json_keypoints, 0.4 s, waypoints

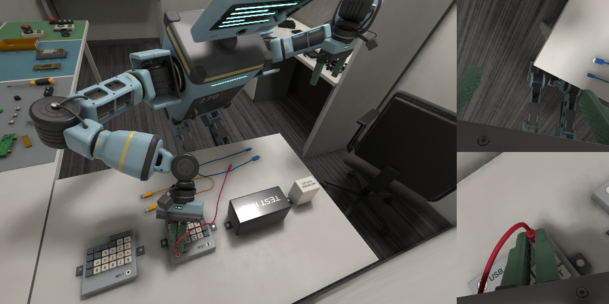R 566 -426 59, 56 -46 -69, -65 -76 -2, 7. L 429 216 311, 0 0 -100, 0 -100 0, 110. Base. Camera 776 -466 628, -53 44 -73, 58 81 8
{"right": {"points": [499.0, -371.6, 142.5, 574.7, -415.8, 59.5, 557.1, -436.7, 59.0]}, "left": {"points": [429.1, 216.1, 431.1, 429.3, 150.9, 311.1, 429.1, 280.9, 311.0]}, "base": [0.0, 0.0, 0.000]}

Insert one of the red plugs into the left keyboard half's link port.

{"right": {"points": [499.5, -371.7, 131.3, 572.3, -418.3, 47.5, 559.5, -433.6, 47.1]}, "left": {"points": [429.0, 216.1, 431.3, 429.2, 151.0, 311.4, 429.0, 281.0, 311.3]}}
